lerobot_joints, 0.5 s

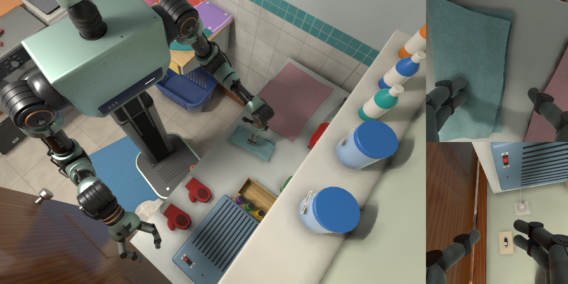R joints -4 12 137 7 -83 -81, 511 -260 1211, 77 0 -64, 0 100 0, 45, tips 0 -32 145, 12 31 146, -12 30 146. L joints -5 24 89 19 -86 -68, 383 399 901, -2 8 -100, -37 93 8, 84, tips 0 52 146, 12 -50 147, -12 -50 146. Torso joints 938. Base. Camera 617 -85 2033, -28 24 -93, 65 76 0
{"right_j1.pos": -3.6, "right_j2.pos": 11.8, "right_j3.pos": 136.9, "right_j4.pos": 7.1, "right_j5.pos": -82.7, "right_j6.pos": -81.3, "right_grip.pos": 36, "right_thumb_x.pos": 0.0, "right_thumb_y.pos": -32.0, "right_thumb_z.pos": 145.2, "right_index_x.pos": 11.5, "right_index_y.pos": 30.6, "right_index_z.pos": 146.5, "right_middle_x.pos": -11.5, "right_middle_y.pos": 30.1, "right_middle_z.pos": 146.4, "left_j1.pos": -5.0, "left_j2.pos": 23.7, "left_j3.pos": 89.5, "left_j4.pos": 19.1, "left_j5.pos": -85.5, "left_j6.pos": -68.3, "left_grip.pos": 67, "left_thumb_x.pos": 0.0, "left_thumb_y.pos": 51.5, "left_thumb_z.pos": 145.5, "left_index_x.pos": 11.5, "left_index_y.pos": -50.2, "left_index_z.pos": 146.7, "left_middle_x.pos": -11.5, "left_middle_y.pos": -49.8, "left_middle_z.pos": 146.5, "t1.pos": 938.4, "forward.pos": 0.0, "left.pos": 0.0, "turn_left.pos": 0.0}

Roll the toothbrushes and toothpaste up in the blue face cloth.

{"right_j1.pos": -3.6, "right_j2.pos": 11.9, "right_j3.pos": 136.9, "right_j4.pos": 7.1, "right_j5.pos": -82.7, "right_j6.pos": -81.3, "right_grip.pos": 36, "right_thumb_x.pos": 0.0, "right_thumb_y.pos": -32.1, "right_thumb_z.pos": 145.2, "right_index_x.pos": 11.5, "right_index_y.pos": 31.0, "right_index_z.pos": 146.8, "right_middle_x.pos": -11.5, "right_middle_y.pos": 31.1, "right_middle_z.pos": 146.1, "left_j1.pos": -3.4, "left_j2.pos": 19.3, "left_j3.pos": 89.6, "left_j4.pos": 14.6, "left_j5.pos": -87.3, "left_j6.pos": -68.4, "left_grip.pos": 68, "left_thumb_x.pos": 0.0, "left_thumb_y.pos": 51.8, "left_thumb_z.pos": 145.5, "left_index_x.pos": 11.5, "left_index_y.pos": -50.5, "left_index_z.pos": 146.7, "left_middle_x.pos": -11.5, "left_middle_y.pos": -51.6, "left_middle_z.pos": 146.4, "t1.pos": 938.4, "forward.pos": -0.1, "left.pos": 0.2, "turn_left.pos": 0.0}
